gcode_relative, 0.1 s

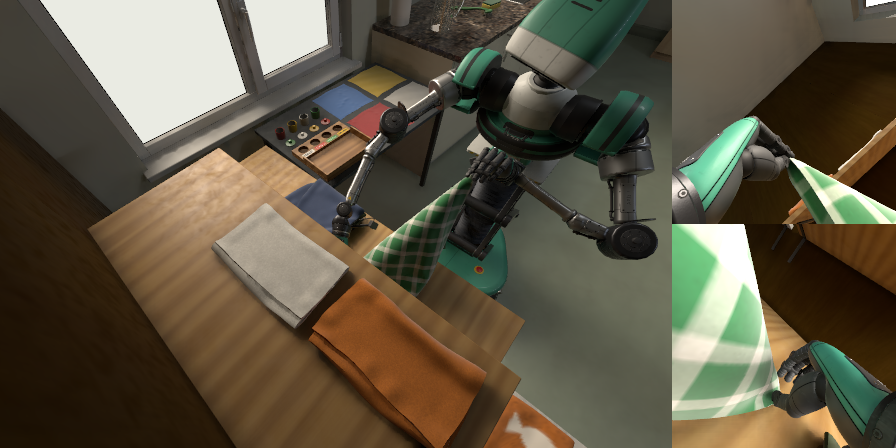R 754 -184 24, 36 22 -91, 79 44 42, 21, tips 15 29 124, 21 65 125, 4 65 126, -12 65 121, -28 68 109. L 439 6 377, 100 -7 1, 2 22 -98, 0, tips 13 -49 122, 22 -52 126, 2 -51 128, -12 -47 122, -28 -49 109. Base. Camera 1048 151 949, -39 -43 -81, -68 73 -6

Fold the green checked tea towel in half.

T1 G91 G1 X0.0 Y0.0 Z0.0 A0.0 B0.0 C0.0 S24.0
T2 G91 G1 X0.0 Y2.3 Z-1.3
